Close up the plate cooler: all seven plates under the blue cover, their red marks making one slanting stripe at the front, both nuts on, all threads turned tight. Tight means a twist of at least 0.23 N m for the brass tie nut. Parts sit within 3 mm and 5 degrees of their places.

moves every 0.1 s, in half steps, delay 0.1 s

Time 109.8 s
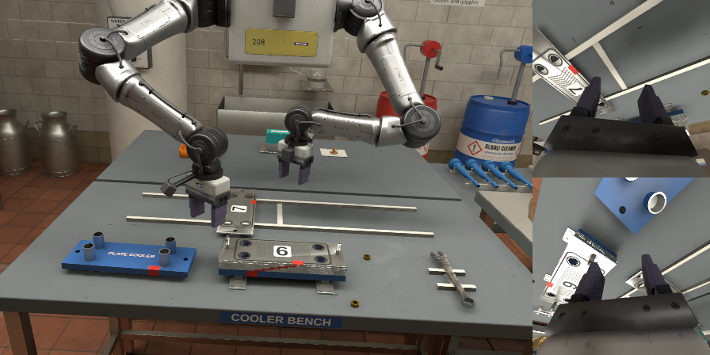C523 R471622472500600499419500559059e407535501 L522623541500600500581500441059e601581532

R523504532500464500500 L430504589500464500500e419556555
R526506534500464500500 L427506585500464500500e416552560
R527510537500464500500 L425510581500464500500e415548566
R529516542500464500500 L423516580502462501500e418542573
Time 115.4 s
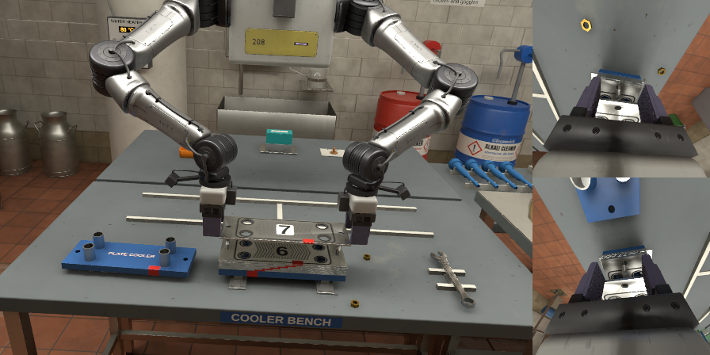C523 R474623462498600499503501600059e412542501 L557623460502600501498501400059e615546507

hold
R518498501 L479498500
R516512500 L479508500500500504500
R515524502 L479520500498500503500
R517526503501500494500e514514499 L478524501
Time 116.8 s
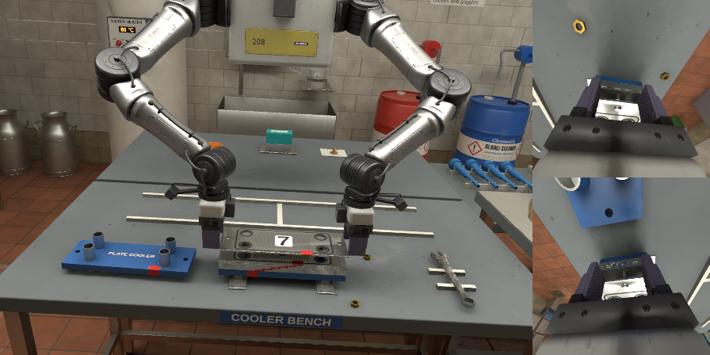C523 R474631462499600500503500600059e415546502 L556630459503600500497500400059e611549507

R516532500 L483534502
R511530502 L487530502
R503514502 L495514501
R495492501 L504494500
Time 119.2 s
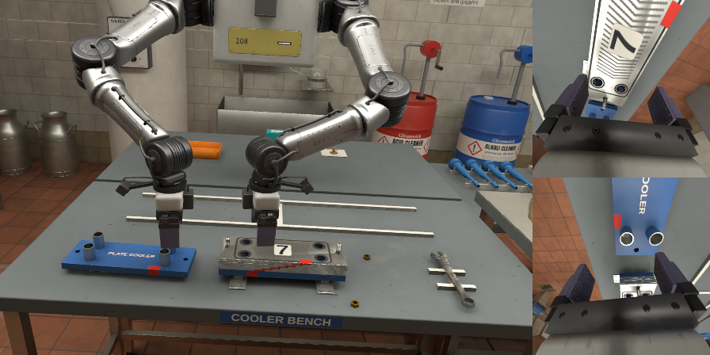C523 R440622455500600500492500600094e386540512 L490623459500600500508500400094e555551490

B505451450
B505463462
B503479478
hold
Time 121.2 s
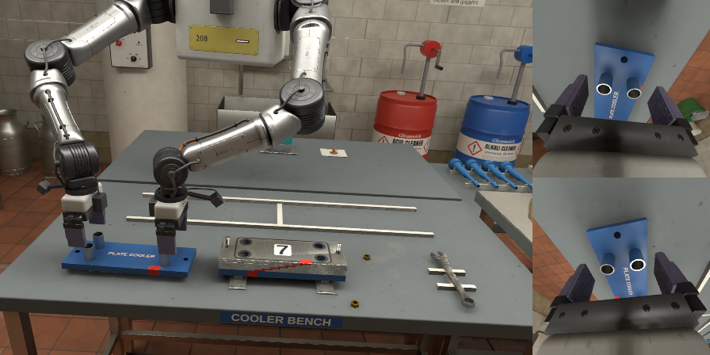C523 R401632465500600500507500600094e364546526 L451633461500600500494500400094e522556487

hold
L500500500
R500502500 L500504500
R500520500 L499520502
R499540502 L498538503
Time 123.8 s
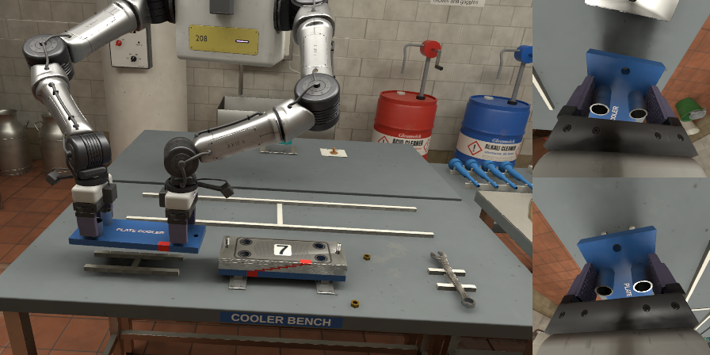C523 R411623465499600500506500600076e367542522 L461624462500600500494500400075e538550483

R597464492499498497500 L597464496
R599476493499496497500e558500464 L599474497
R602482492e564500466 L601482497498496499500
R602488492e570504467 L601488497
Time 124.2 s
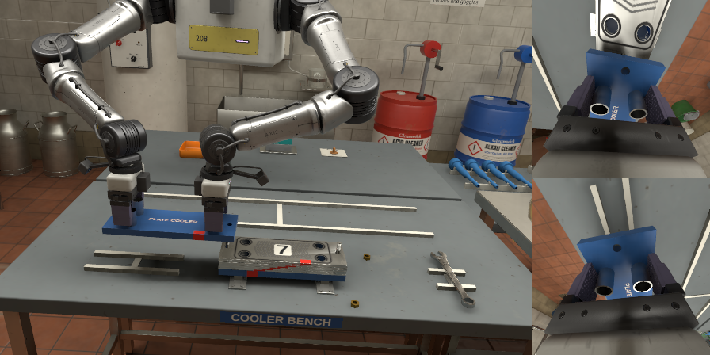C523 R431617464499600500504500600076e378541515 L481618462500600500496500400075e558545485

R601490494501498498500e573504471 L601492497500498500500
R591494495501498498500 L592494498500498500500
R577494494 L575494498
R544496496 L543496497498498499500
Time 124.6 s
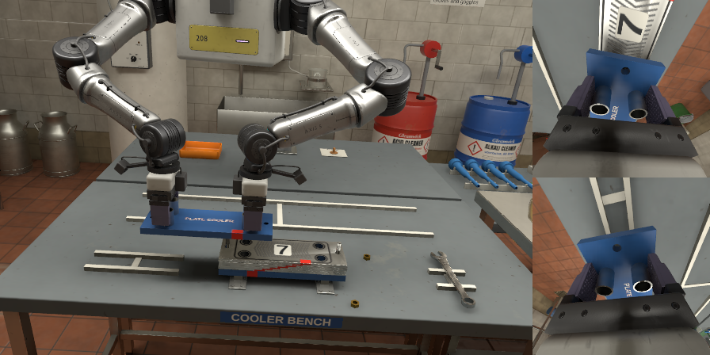C523 R451617463499600500503500600076e392543510 L501617462500600500498500400075e574542491

hold
hold
R498494496
hold
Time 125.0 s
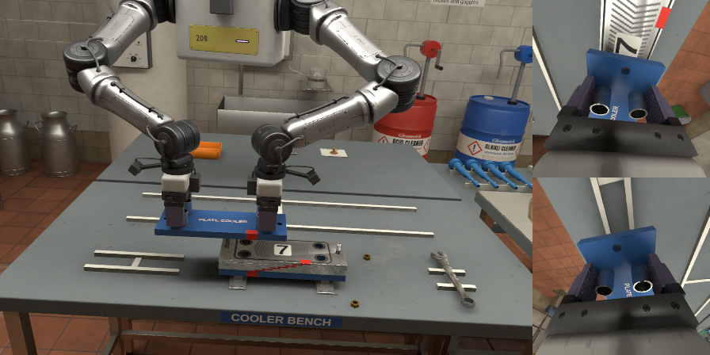C523 R454617463500600500502500600076e394543510 L504617462500600500498500400075e575541492

R504494498501500498500
L502496497
hold
hold
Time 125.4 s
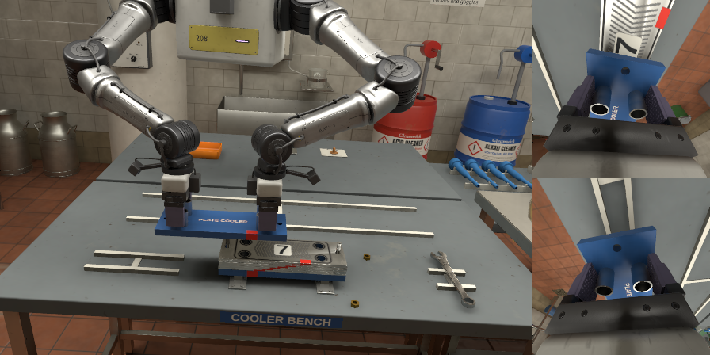C523 R455617463500600500502500600076e394543510 L505617462500600500498500400075e575541492

B499504500
B497515500
B494531499
L509494496 B491546498
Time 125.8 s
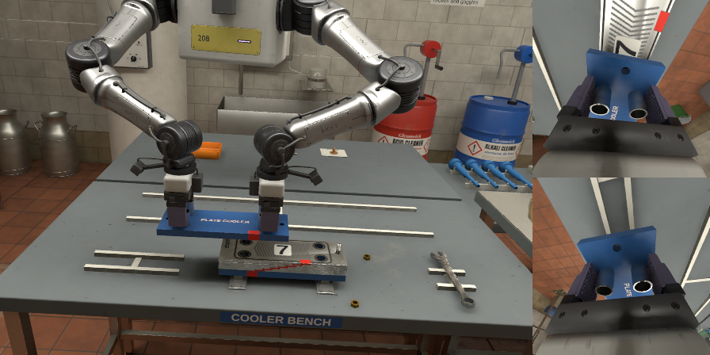C523 R459617463499600500502500600076e400543510 L509617461500600500498500400075e581541491

B489555498
B488557499
B488552499
B491543498
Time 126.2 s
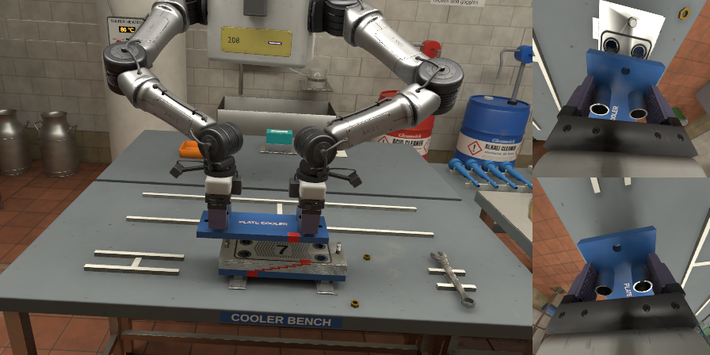C523 R483617462500600500503500600076e423543510 L534617461500600500498500400075e603541490

B494529499
B497513499
hold
hold
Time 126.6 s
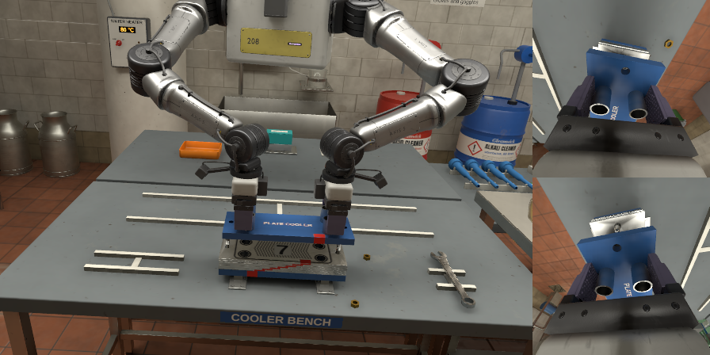C523 R491617462500600500503500600076e430543509 L541617460500600500497500400075e611541490

hold
hold
hold
hold
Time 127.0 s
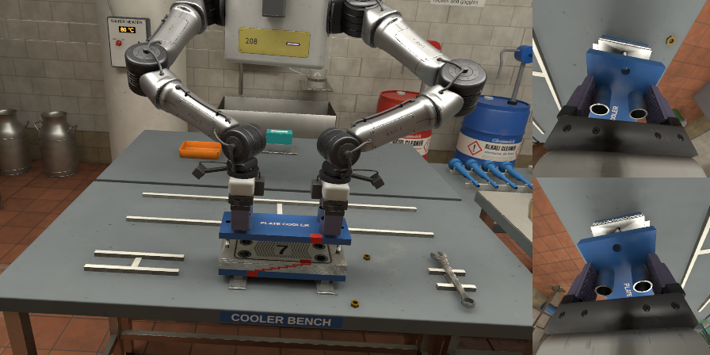C523 R490617462500600500503500600076e430543509 L540617460500600500497500400075e611541490

hold
R499510497 L501510498
R500524496 L501524498
R499528497 L501528498
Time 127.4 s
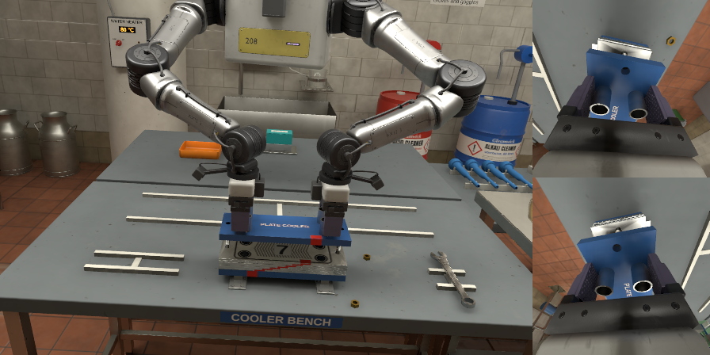C523 R490620461500600500503500600076e431545510 L540619460500600500498500400075e610543490

R498518499 L499520497
R499514497 L500516496
R499512497 L499512497
R501506498 L501506498
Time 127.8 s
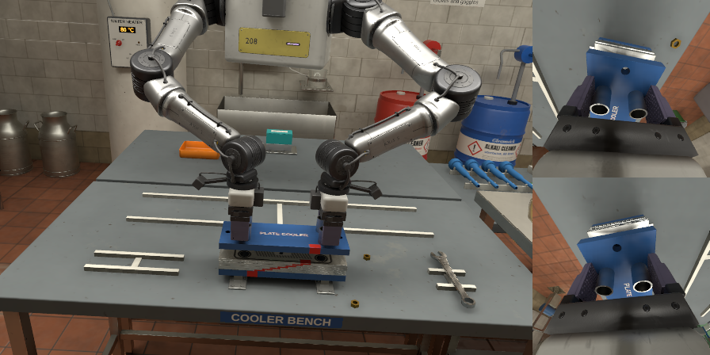C523 R490624461500600500503500600076e433547511 L540624460500600500498500400075e609545490

hold
hold
hold
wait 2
R499494497 L499496497
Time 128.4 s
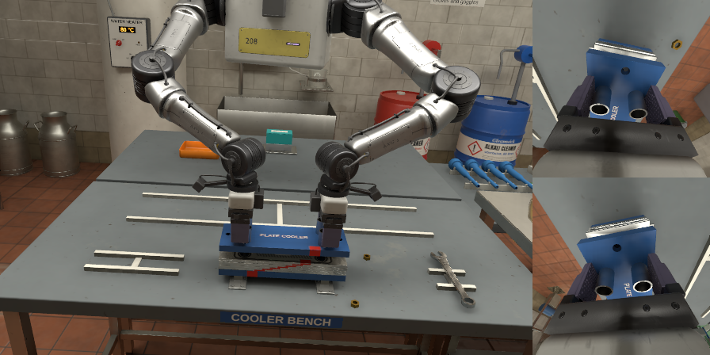C523 R490625462500600500503500600076e433547511 L540625460500600500498500400075e609545490

L497496498
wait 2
R502494497
hold
R502500497 L499502497
R501512498 L499514497
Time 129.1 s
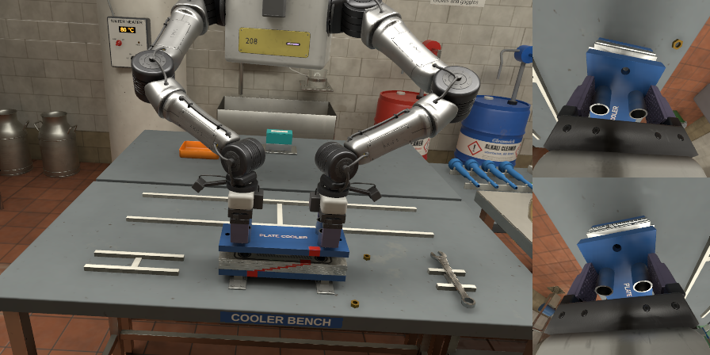C523 R490625461500600500503500600076e433548511 L540625460500600500498500400075e608546490

R501520498 L498522499
R501518498 L498520499
R502514497500500500518 L499514497500500500518
R502506497 L499506497
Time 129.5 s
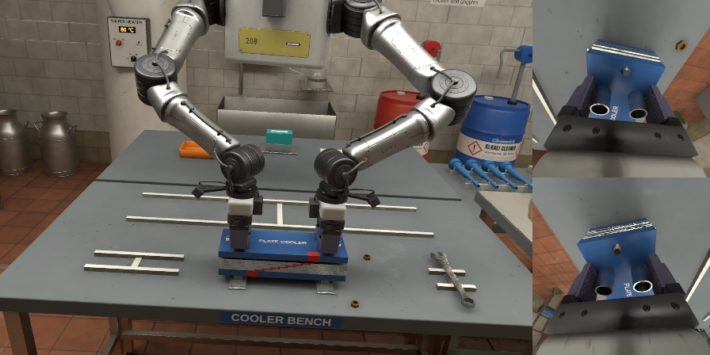C523 R490629461500600500503500600076e435550512 L540629460500600500498500400075e607548491

hold
hold
hold
hold
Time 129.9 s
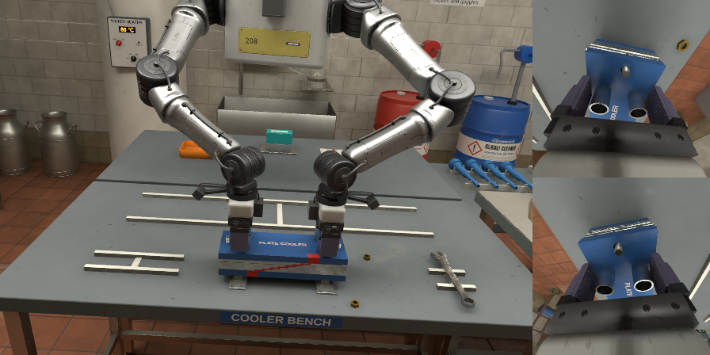C523 R490629461500600500503500600091e436550512 L540630460500600500498500400093e607548491

hold
hold
R500486500 L502486501
R500462500 L502462501
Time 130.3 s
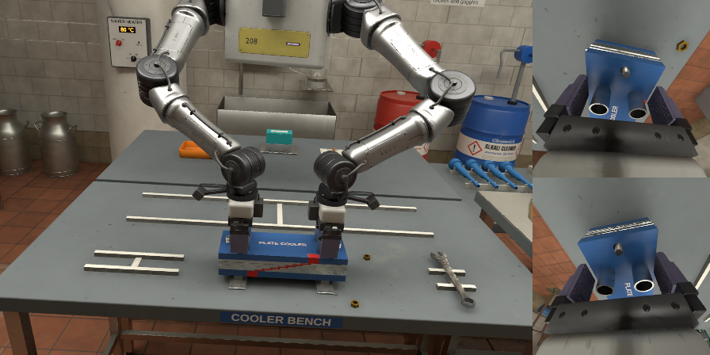C523 R490630461500600500503500600094e435550512 L540630460500600500498500400093e607548491

R493440500500500500497 L504440493500498500495
R483432502e458460492 L507432483500496500500
R456446509e440462500 L518446464500488500472
R422472515e422474515 L533472436500476500500
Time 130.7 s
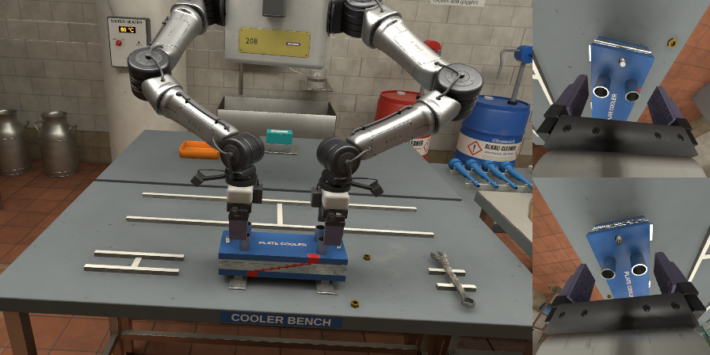C523 R488618461500600500503500600091e427543510 L541618458500600500500500400086e611542490

R398494519500500500479e411486529 L545494415500466500461
R390500521e412488536 L547502407500462500500
R393500521500500500477e417488539 L544514417500466500467
R391500520e420488541 L535534432500474500500
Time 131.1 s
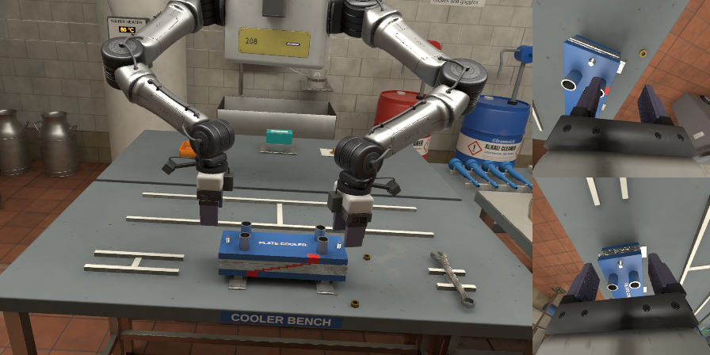C523 R467616465500600499503501600068e408540517 L550616441500600500523500403050e609541488

R391500520500502500484e424484543 L522556458500484500484
R392500523 L511570481
R393500521502500501487 L502576497498498499500
R393500521 L499576502
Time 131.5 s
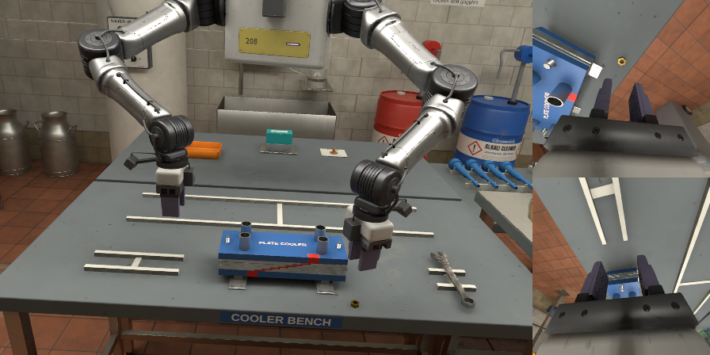C523 R445616469500600499503501600043e393537527 L554628433499600501533501406029e602547488

R403500520500500500492 L499570502
R421502516 L500560500e467526501
R447504511 L502546501
R473502503 L501524498
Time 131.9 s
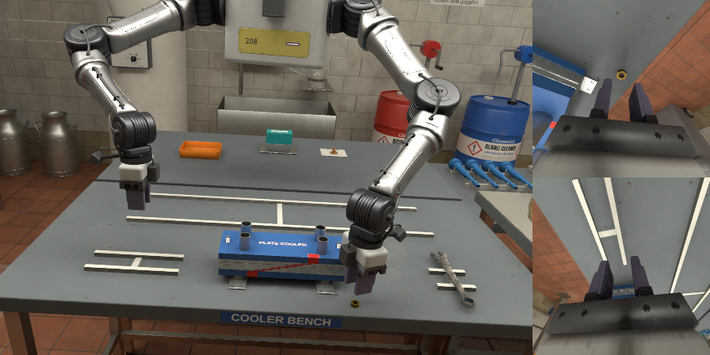C523 R427616473500600499503501600030e385535535 L554642433500600500533500406029e596553489

R491500499 L501510498
R497500501 L500502500
hold
hold
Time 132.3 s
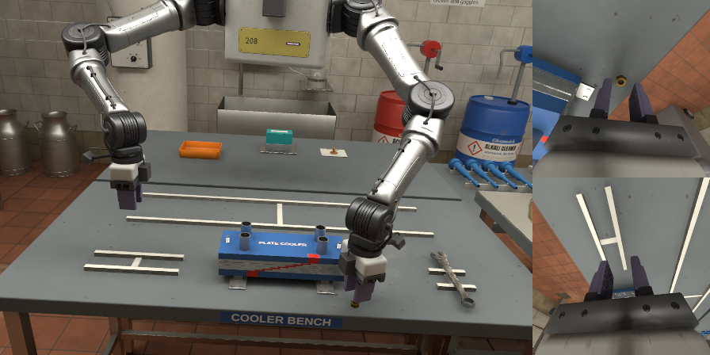C523 R424616473499600499503501600030e384535536 L554644433500600500533500406029e595554489

hold
hold
hold
L499500502
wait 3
L500504500
L499512502500498500500
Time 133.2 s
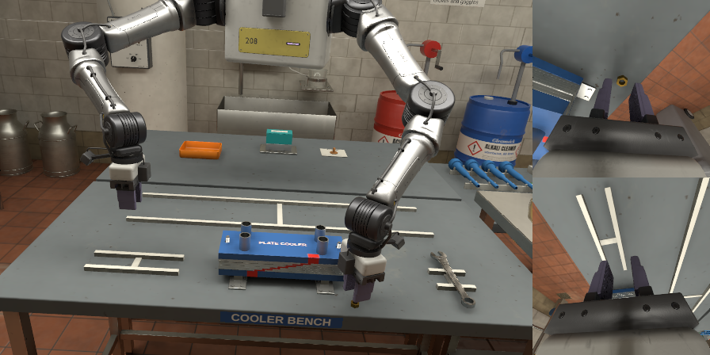C523 R424616474499600499503501600030e384535536 L554644433500600500533500406029e595554489

L499524502
L500532500
L501530498
L500524500500500500470
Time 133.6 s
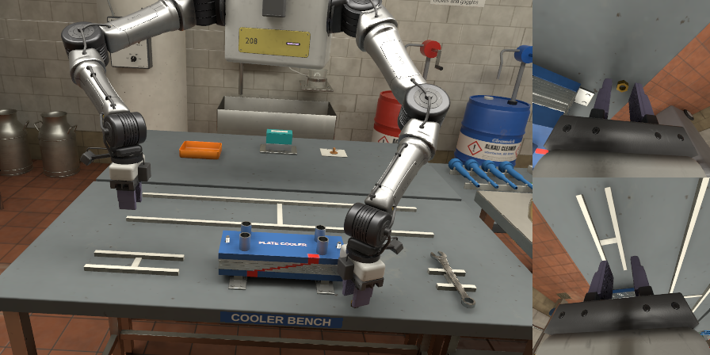C523 R424616474499600499503501600030e384535536 L554649434500600500534500406029e591557490

L500514500
hold
R500502500
hold
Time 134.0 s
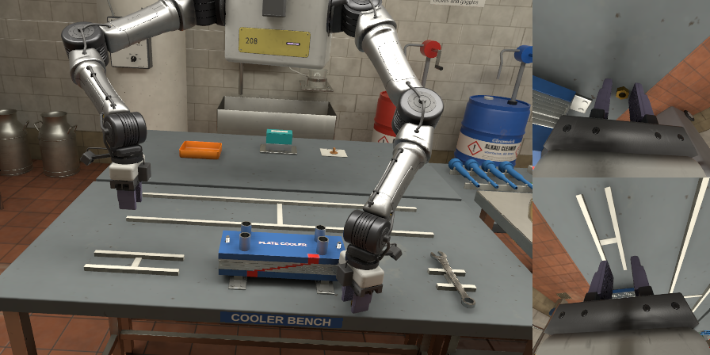C523 R424616474499600499503501600030e384535536 L554651434500600500534500406027e590558490

hold
hold
hold
L499496502
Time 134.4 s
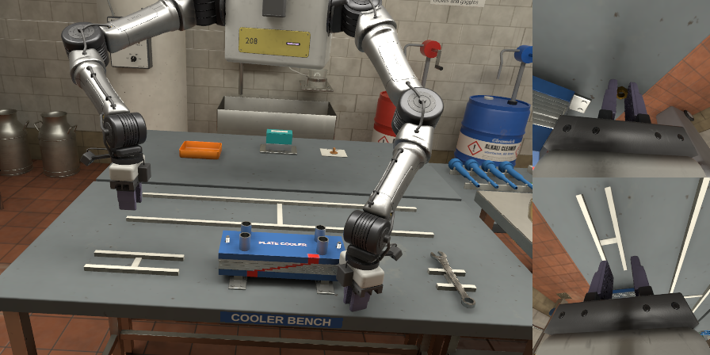C523 R424616473499600499503501600030e384535536 L554651433500600500534500406016e590558490

L499472502
L500440500
L502410497
L501396498e555442488
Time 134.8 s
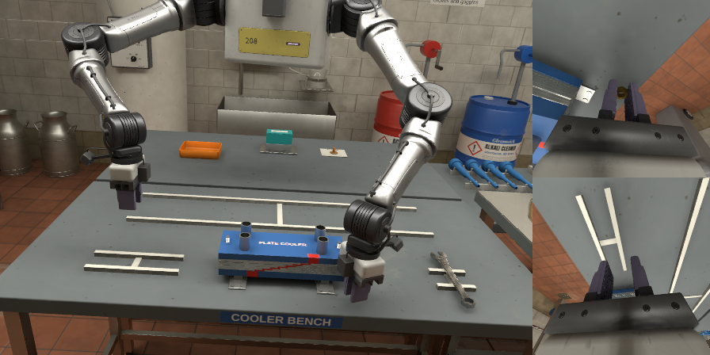C523 R424616474499600499503501600030e384535536 L554641433500600500534500406016e597553489

L498392499e551440488
L492396502e540446491
L466416515e518462490
L435440527
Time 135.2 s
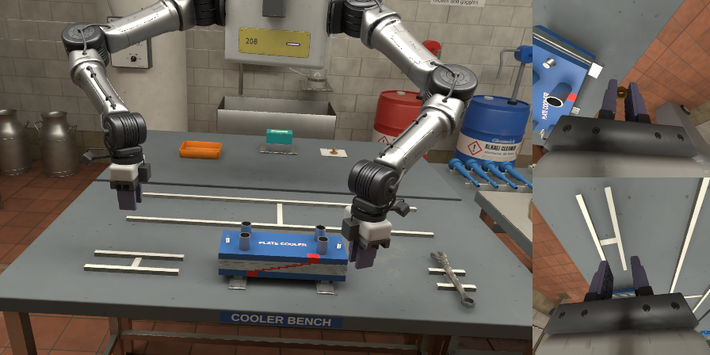C523 R424616473500600499503501600030e384535536 L552620434500600500534500406016e605542487

L410470535500502500500
L401490539
L398500540500502500500
L398500540
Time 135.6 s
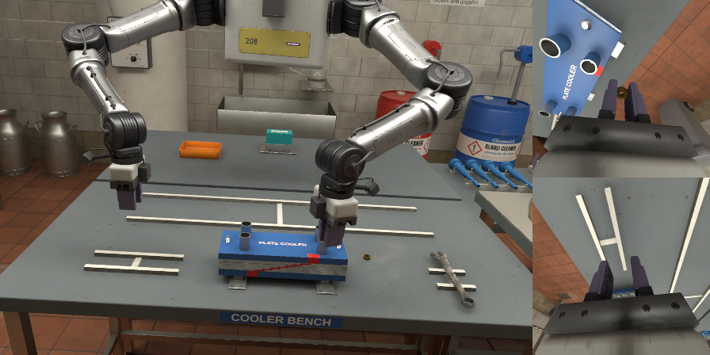C523 R424616474499600499503501600030e384535536 L532616442500600500533500406016e597543484

L401500539500502500500e435512485
L400500541e430510485
L398500540500502500500
L398500540502502501500
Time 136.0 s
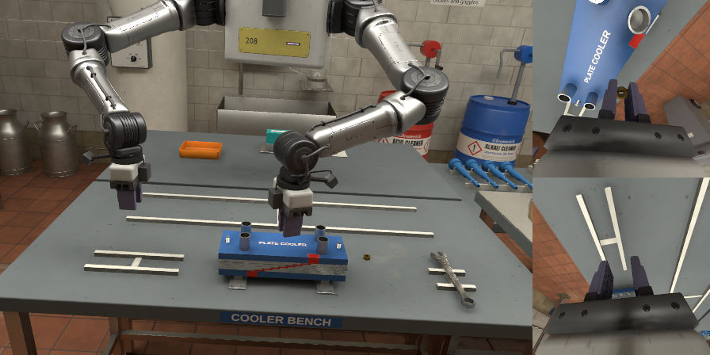C523 R424616474499600499503501600030e384535536 L511616450500600500532500405016e583546481

L398500540502502501500
L401502539500502500500
L406506538
L418514533500502500500
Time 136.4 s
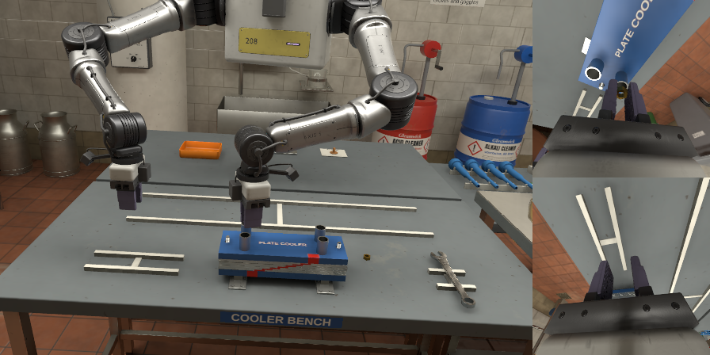C523 R424616474499600499503501600030e384535536 L491617458500600500531500405016e566550481

L443526522e444512509
L470536512
L491528504
L498514503
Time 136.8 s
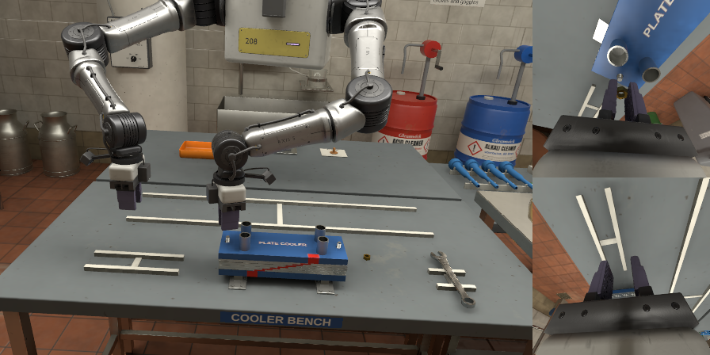C523 R424616474499600499503501600030e384535536 L483622462500600501530500405016e558552483

hold
hold
hold
L500514500
L500528500
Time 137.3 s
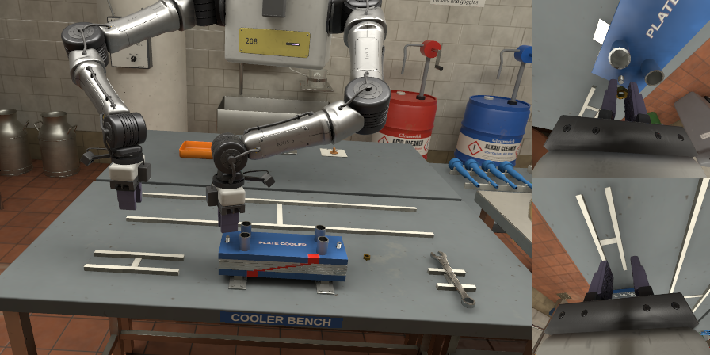C523 R424616474499600499503501600030e384535536 L483623462500600500530500405016e557553484

L501528503
L502520501
L500514500
L498512499
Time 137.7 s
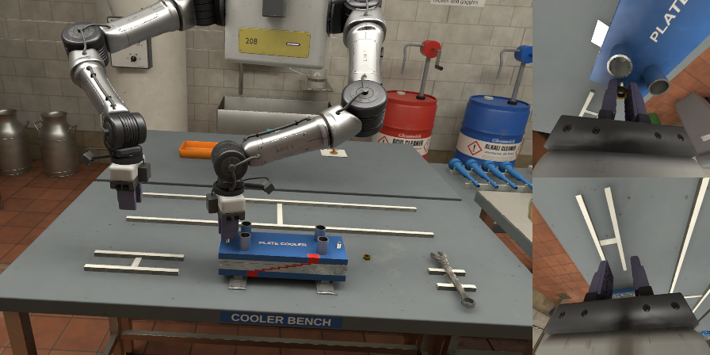C523 R424616474499600499503501600030e384535536 L483628462500600500530500405016e556555485

L500512500
L500510500
L500508500
hold
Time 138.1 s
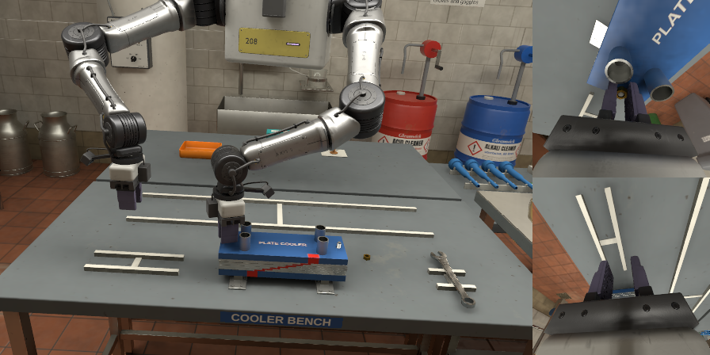C523 R424616474499600499503501600030e384535536 L483630462500600500530500405016e556556486

hold
L500502500500500500511
hold
hold
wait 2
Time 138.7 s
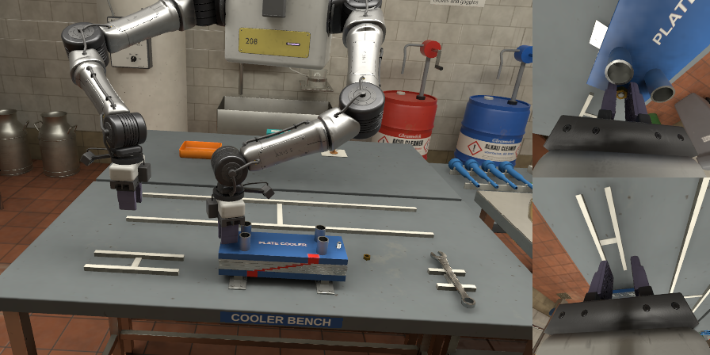C523 R424616474499600499503501600030e384535536 L483630462500600500530500405026e555556486

hold
L501496498
L501472498
L501448498
L509432501
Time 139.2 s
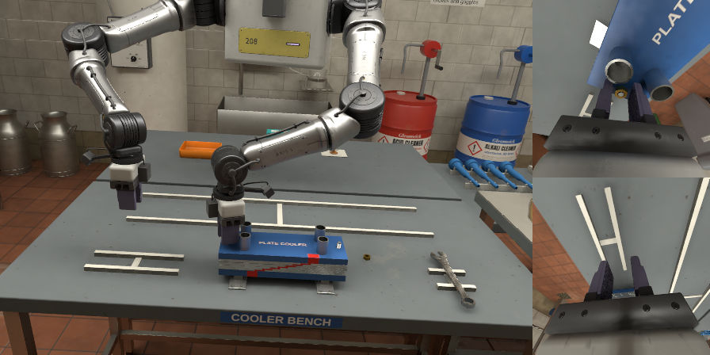C523 R424616474499600499503501600030e384535536 L483627462500600500530500405027e557554484

L525434505e541466478
L560456512500502500500
L590482516
R502500501 L608500521500502500500
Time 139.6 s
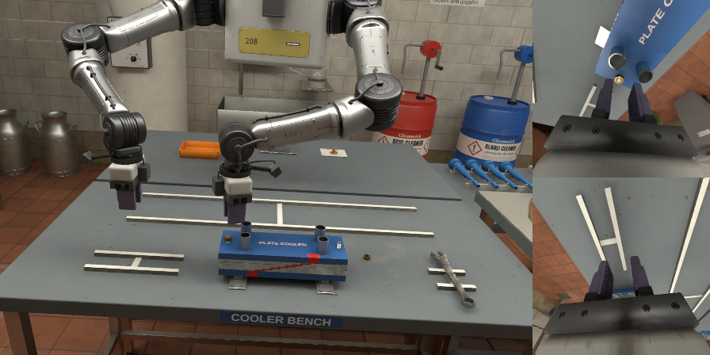C523 R424616473499600499503501600030e384535536 L491616463500600500529500404027e571549481

L610502522
L610502522500504500500
L609500520e603482518
L609500520e600478524
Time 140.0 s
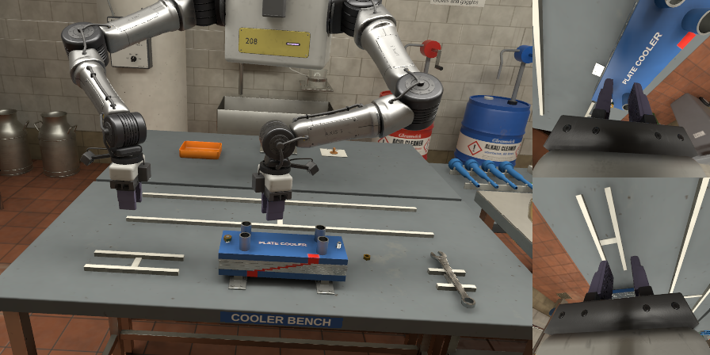C523 R424616474499600499503501600030e384535536 L513616468500600499527499404027e593547484

L609500520503502499503e598478530
L610502522503504499500e596478538
L610502522e594474541
L608500521500502500500
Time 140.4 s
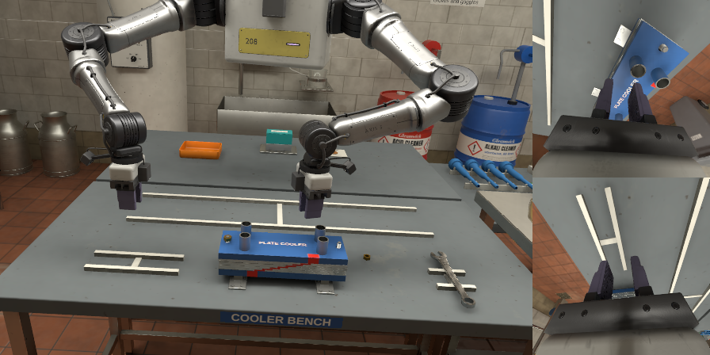C523 R424616474499600499503501600030e384535536 L536616472500600500526500403027e613542492

L609500520500502500500
L608500521
L606504520501502498500
L593520520
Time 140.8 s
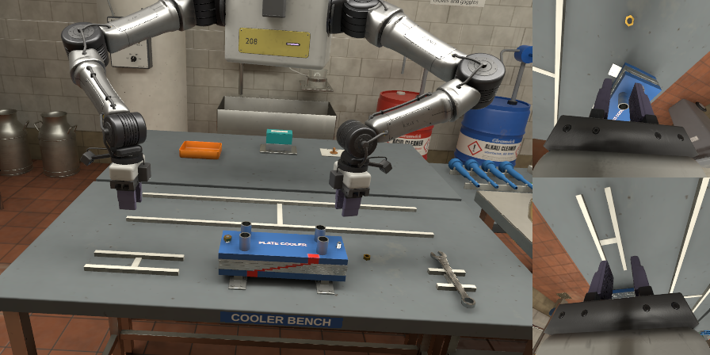C523 R424616474499600499503501600030e384535536 L558616477500600500524500403030e631536503

L573540515500502500500
L543562509
L517572503
L503578499e476532490
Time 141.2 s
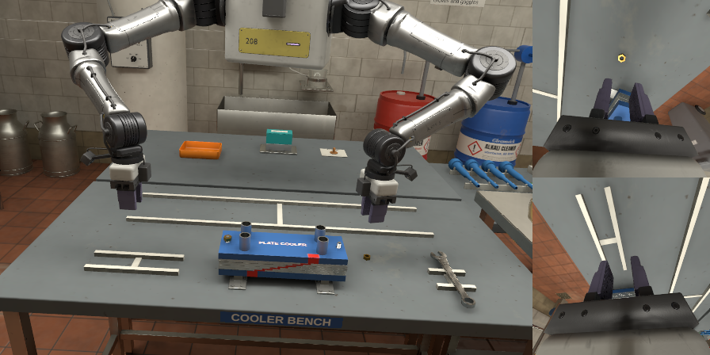C523 R424616474500600499503501600030e384535536 L572625479500600500523500403030e634538508

L500576500
L500568500
L499558502
L498536499
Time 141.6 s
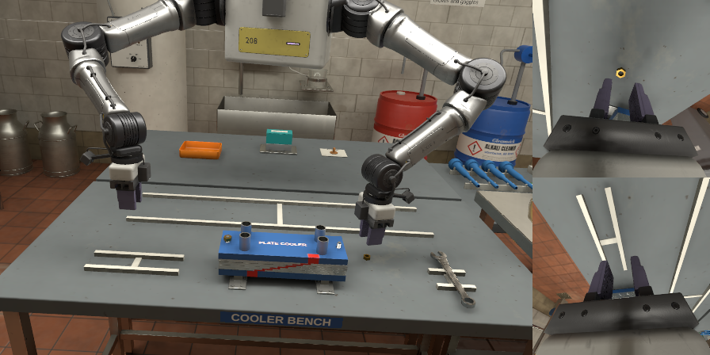C523 R424616474499600499503501600030e384535536 L572640479500600500523500403030e629544506

L501516498
L501504498
hold
hold
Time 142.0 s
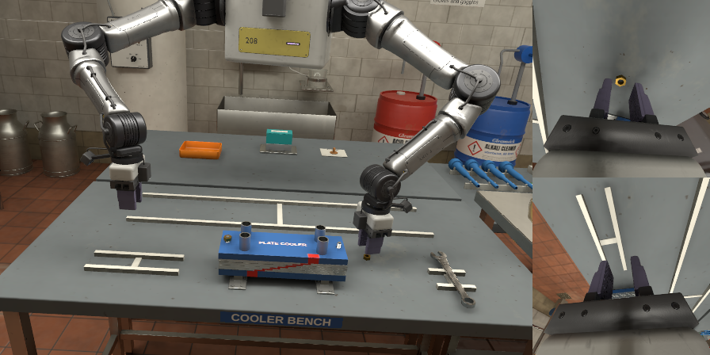C523 R424616474499600499503501600030e384535536 L572644479500600500523500403030e628546506

hold
L499520502500498500500
L499538502500496500500
L498540503500496500500
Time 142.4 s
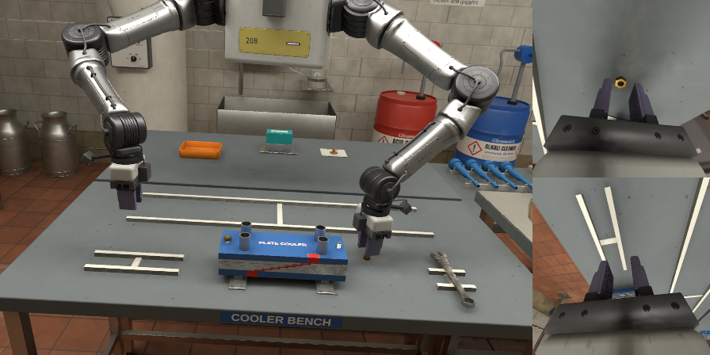C523 R424616474499600499503501600030e384535536 L572648479500600500525500403030e627548506

L499526502500498500470
L503514499
hold
hold
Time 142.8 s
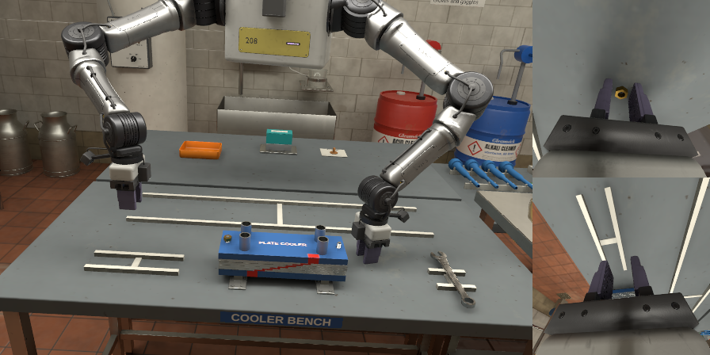C523 R424616473499600499503501600030e384535536 L572651479500600500526500403019e625550506

L498500503
hold
R504500500500496500500 L500496500
R528500496500482500500 L500468500
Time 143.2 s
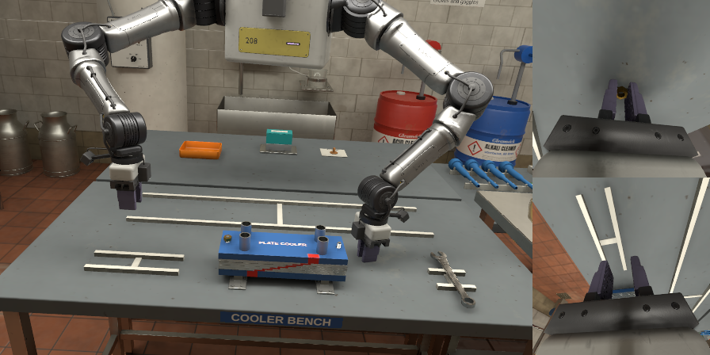C523 R424616474499600499502501600030e384535536 L571651480500600500525500403016e626550506

R555500488500464500500 L498434499500496500500
R583500481500446500500 L499406495500486500500
R595500479500436500500e552500447 L493396492500472500500e532448500
R600500480500432500500e558498444 L483400485500446500500
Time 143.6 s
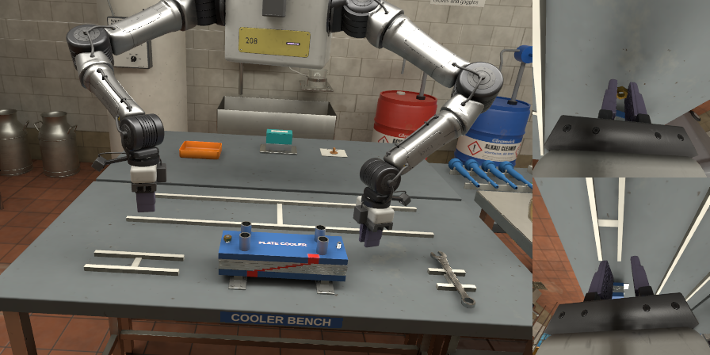C523 R439616471500600500469500595030e392536528 L571634479500600500535500406016e632542507

R598500479500434500500 L477412480500422500500
R594500481500436500500 L473436479500410500500
R592502482500438500500 L471460478500406500500
R592504482500438500500 L469480477500404500500
